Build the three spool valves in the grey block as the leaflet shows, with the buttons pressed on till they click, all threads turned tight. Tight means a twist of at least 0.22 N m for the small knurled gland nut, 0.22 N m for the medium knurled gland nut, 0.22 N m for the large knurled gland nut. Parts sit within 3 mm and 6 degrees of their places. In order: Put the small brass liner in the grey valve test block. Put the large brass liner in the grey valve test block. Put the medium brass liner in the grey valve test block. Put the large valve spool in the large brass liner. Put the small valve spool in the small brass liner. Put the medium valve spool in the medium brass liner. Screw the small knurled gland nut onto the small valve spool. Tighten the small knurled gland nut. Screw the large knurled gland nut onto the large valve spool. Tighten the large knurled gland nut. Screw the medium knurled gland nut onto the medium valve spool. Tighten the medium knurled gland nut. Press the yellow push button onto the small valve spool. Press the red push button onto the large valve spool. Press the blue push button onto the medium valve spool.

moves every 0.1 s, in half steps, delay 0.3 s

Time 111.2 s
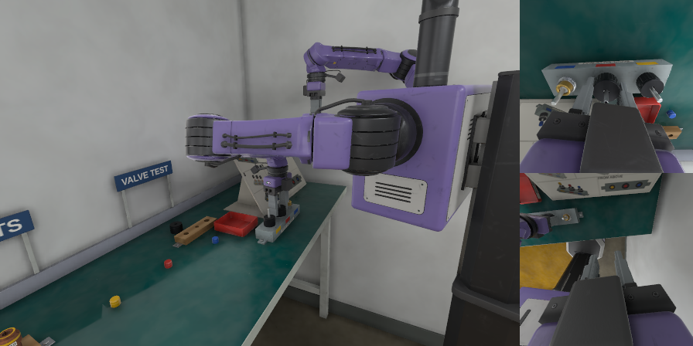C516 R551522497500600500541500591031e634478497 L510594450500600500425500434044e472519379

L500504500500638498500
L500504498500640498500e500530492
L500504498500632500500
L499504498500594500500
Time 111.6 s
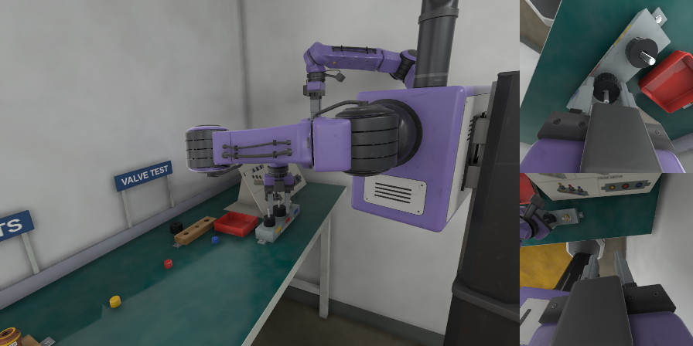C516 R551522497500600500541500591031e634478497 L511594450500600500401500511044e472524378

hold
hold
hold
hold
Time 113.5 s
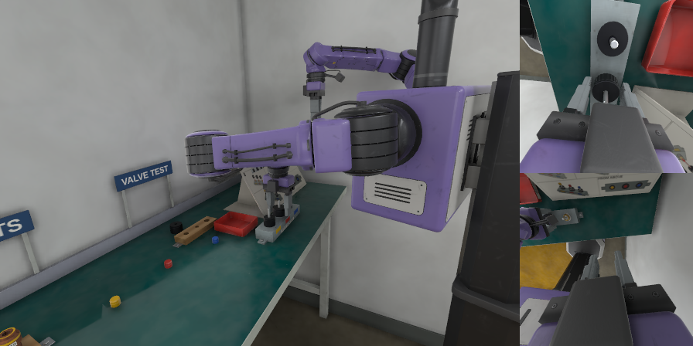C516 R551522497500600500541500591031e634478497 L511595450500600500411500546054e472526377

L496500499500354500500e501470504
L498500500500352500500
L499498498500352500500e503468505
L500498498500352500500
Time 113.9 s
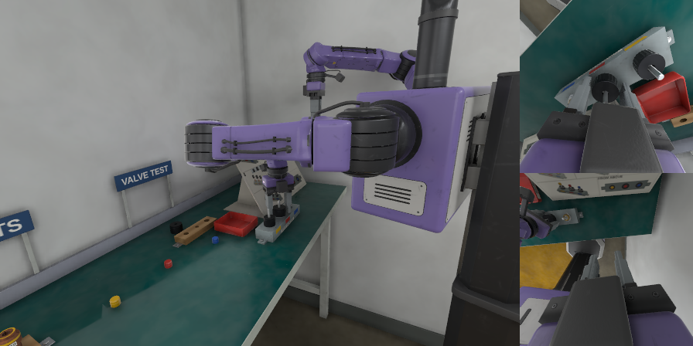C516 R551522497500600500541500591031e634479497 L510595450500600500408500461054e471521378

L500498498498354500500e504472507
L499500498498354500500
L500500498500354500500e506468508
L500502498500354500500
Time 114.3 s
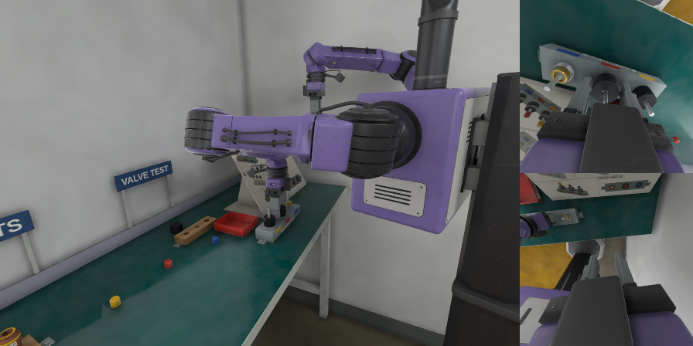C516 R551522497500600500541500591031e634479497 L510595450500600500473500404054e472516379

L502498499500354500500e508468508
L500498498500352500500
L502498499500352500500e512466511
L502500499500352500500
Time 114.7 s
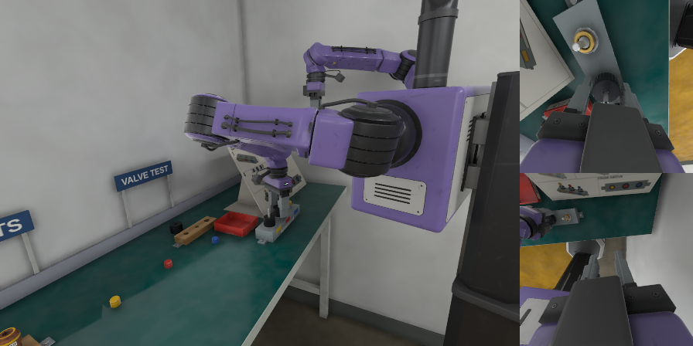C516 R551522497500600500541500591031e634479497 L510595450500600500558500418054e473510380

L502500500500354500500e517462515
L502500500500354500500
L502500500500354498500e523458516
L502500500500370498500
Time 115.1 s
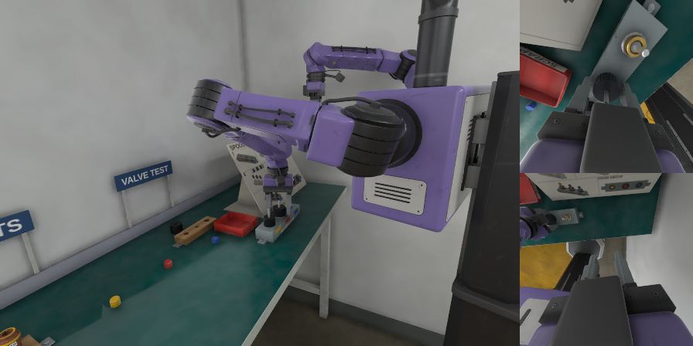C516 R551522497500600500541500591031e634478497 L510595449500600500600500494054e475503382

L502500500500452498500e505490503
L498500500500546500479
L498500500500616500500e477540484
L496500499500642500500
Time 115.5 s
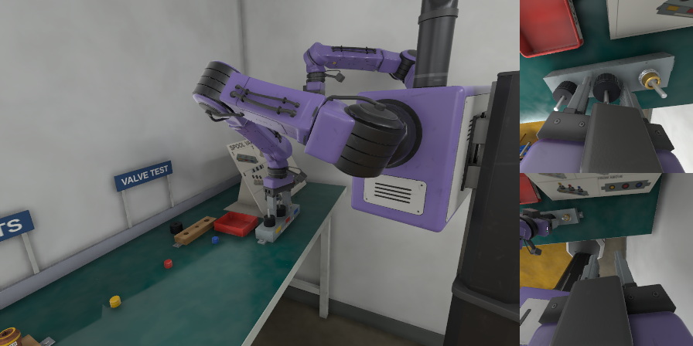C516 R551522497500600500541500591031e634478497 L511595450500600500572500570054e479496385

L496500499500646500500e478546482
L496500499500646500500
L496500499500648500500e483542485
L496500501502648500500e485542486
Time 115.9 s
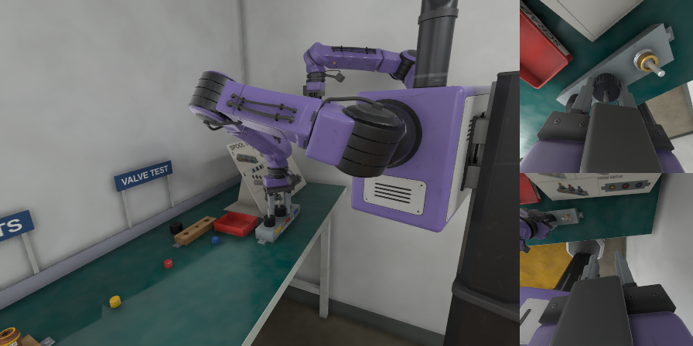C516 R551522497500600500541500591031e634479497 L511595449500600500599500514044e477500384

L496500501502648500500
L498500501502646500500e489538487
L498500501502646500500
L498500501502646500500e491538487
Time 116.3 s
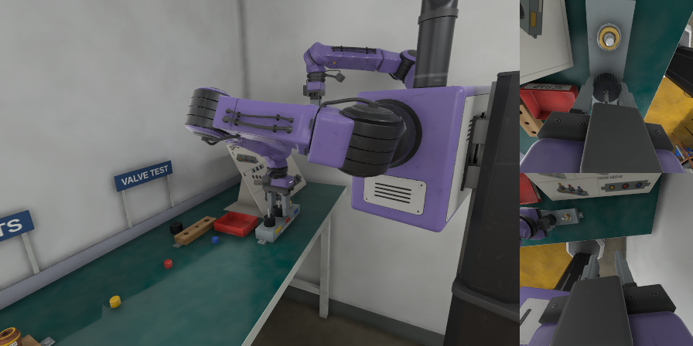C516 R551522497500600500541500591031e634478497 L510595450500600500573500431044e474507381

L498500501502648500500
L500500502502648500500e494540492
L500500500502648500500
L500500500502646499500e496536491
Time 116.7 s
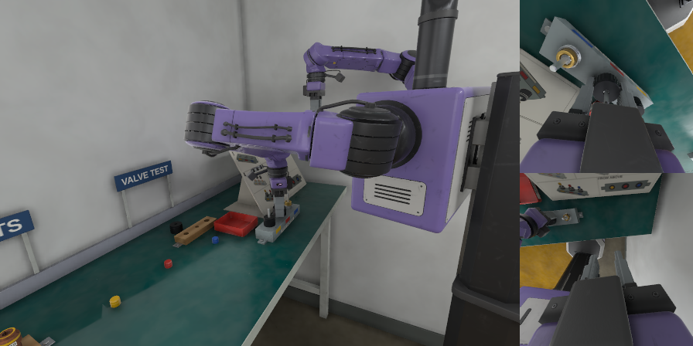C516 R551522497500600500541500591031e634479497 L510595450500600499492499400044e473513380

L500500500500646498500
L500500500500646498500e497538489
L500500498500648498500
L500500498500648498500e499536489
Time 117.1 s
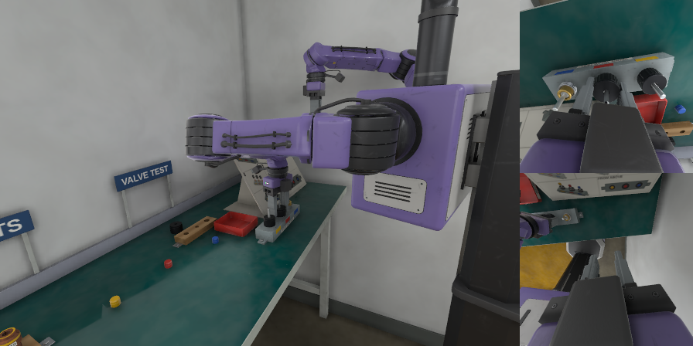C516 R551522497500600500541500591031e634478497 L510595450500600500418499443044e472519379

L500500498500648498500
L500500498500638498500e500528492
L499500498500598498500
L499500498
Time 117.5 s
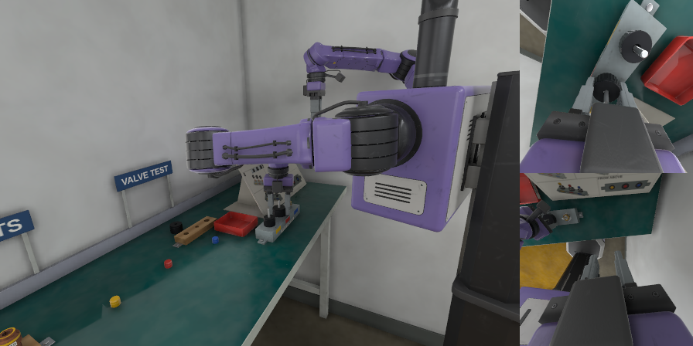C516 R551522497500600500541500591031e634478497 L511595450499600500404499529044e472525378

hold
hold
hold
L498500500500500500500
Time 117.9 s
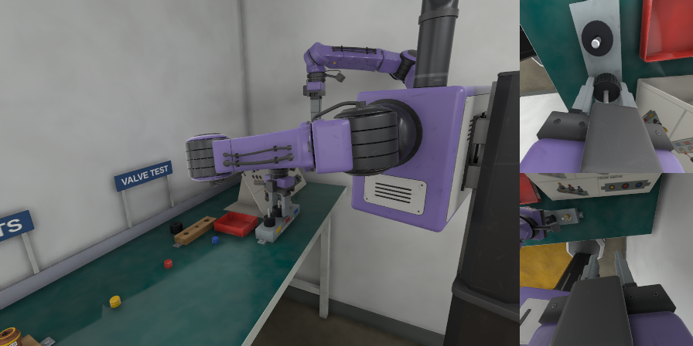C516 R551522497500600500541500591031e634478497 L511595450500600500433500574044e472528377

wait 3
L498500500498448500510
L496500499498400500500e499480504
L498500500500362498500
L498500500500354500500e500474506
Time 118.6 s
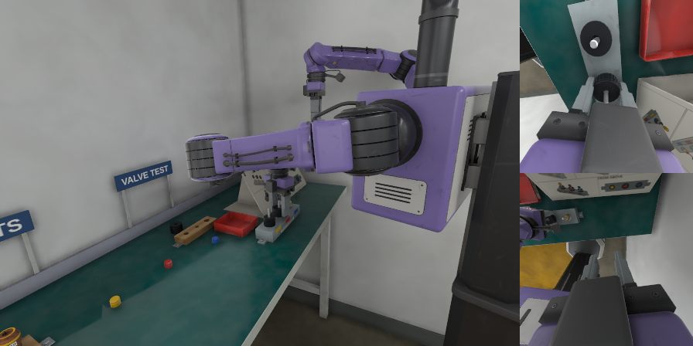C516 R551522497500600500541500591031e634478497 L511595450500600500433500574045e472528377

L500498500500354500500
L500498500500354500500e500470506
L498500500500354500500e501472504
L499500498500352500500
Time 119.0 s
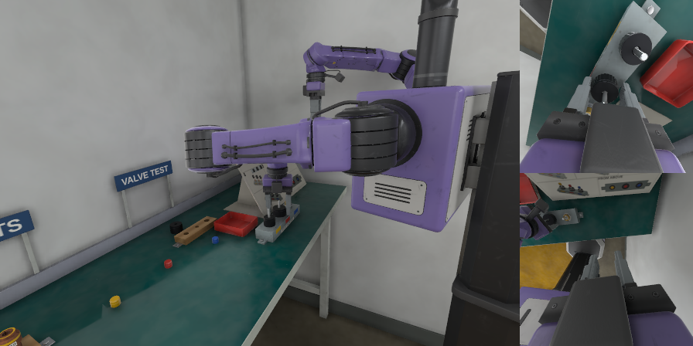C516 R551522497500600500541500591031e634478497 L510595450500600500400500504054e471524377

L499500498500352500500e501470502
L500498498500354500500
L500500498500354500500e506472510
L500498498500354500500
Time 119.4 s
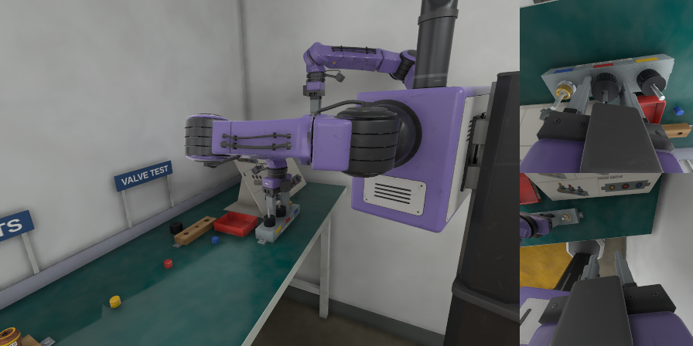C516 R551522497500600500541500591031e634479497 L510595450500600500434500425054e472519378

L500500498498352500500e506466508
L500500498500352498500
L500500498500354500500e508468508
L502498499500354500500
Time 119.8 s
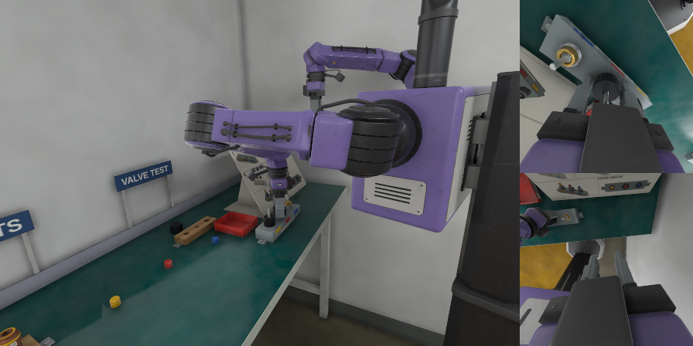C516 R551522497500600500541500591031e634478497 L510595450500600500517500401054e472513380

L502498499498354500500e512466511
L502500499500352500500
L502500500500354500500e515462512
L502500500500354500500
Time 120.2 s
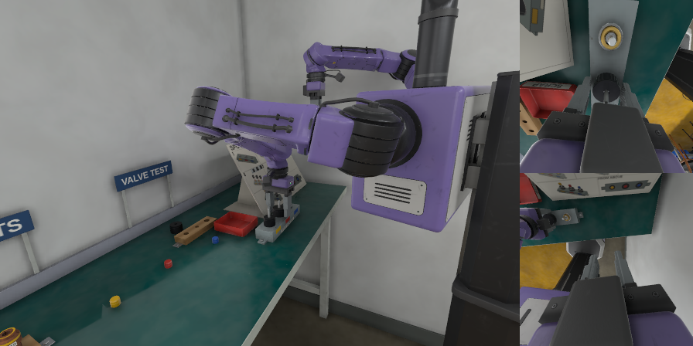C516 R551522497500600500541500591031e634478497 L510595449500600500587500452054e474507381

L502500500500354498500e521460516
L502500500500368500500
L500498500500452500500e505490503
L498498500500546500479
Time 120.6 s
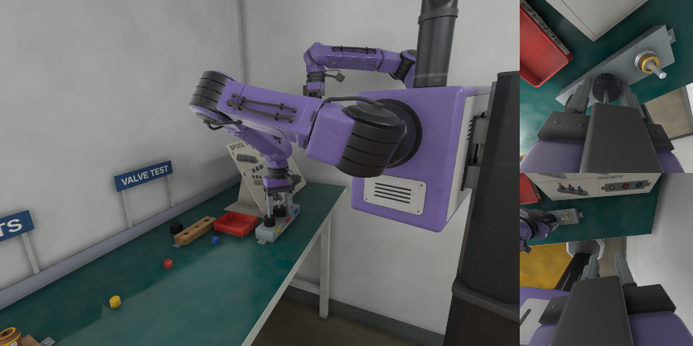C516 R551522497500600500541500591031e634478497 L511595449500600500593500538054e477500384

L499500498500616498500e476540481
L497502497500642500500e476546481
L496502499500648500500
L496502499500648500500e481546485
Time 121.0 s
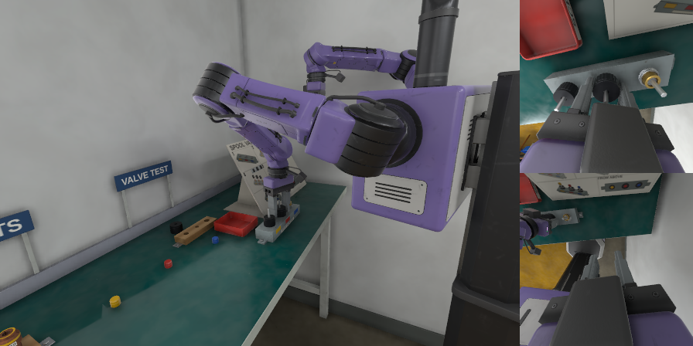C516 R551522497500600500541500591031e634478497 L511595450500600500584500555044e479496385

L496502499500648500500
L496502499500648500500e485544486
L496502499500648500500
L498502501500646500500e488544489
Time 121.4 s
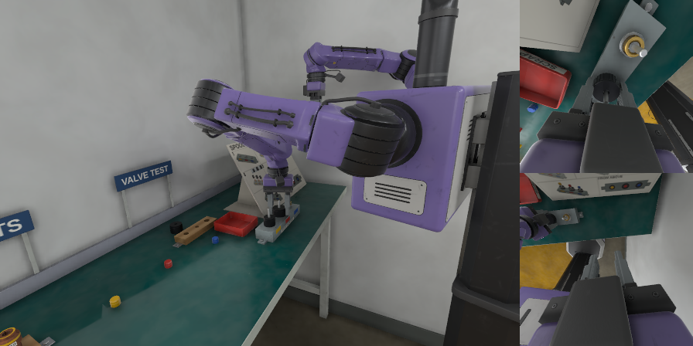C516 R551522497500600500541500591031e634478497 L510595450500600500591500459044e475505382

L498502501500646500500
L498502501500646500500e491538487
L498502501500648500500
L498502501500648500500e493536488
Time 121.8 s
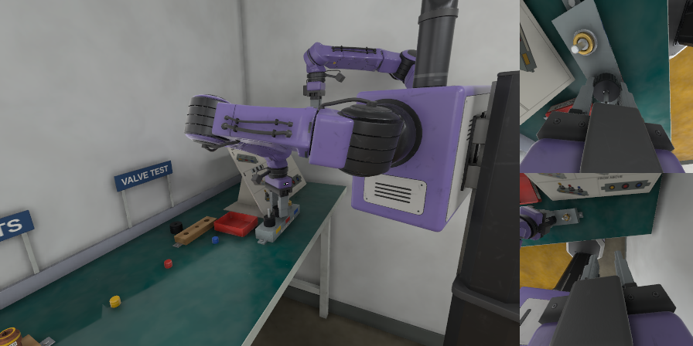C516 R551522497500600500541500591031e634478497 L510595450500600500536500407044e473510380

L500502500500648500500
L500502500500646500500e496536491
L500502500500646500500
L500502500500646500500e497534489
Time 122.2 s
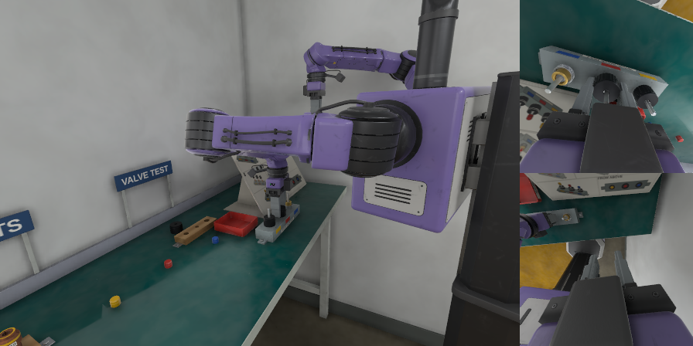C516 R551522497500600500541500591031e634479497 L510595450500600500450500413044e472516379

L500502500500648500500
L500502498500648500500e500532494
L500502498500648500500
L500502498500638500500e500534492
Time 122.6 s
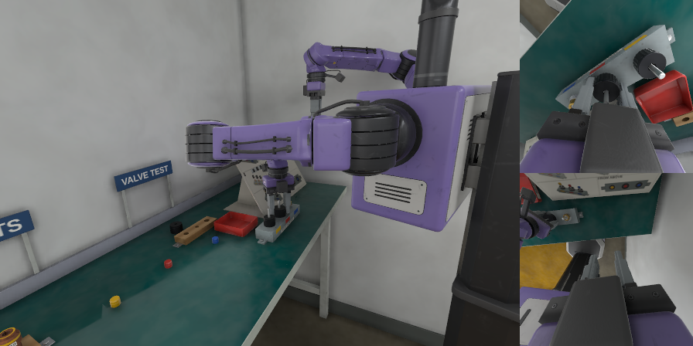C516 R551522497500600500541500591031e634478497 L511595450500600500401500484044e472522378

L499502498500598500500
L499502498500550500500
hold
hold
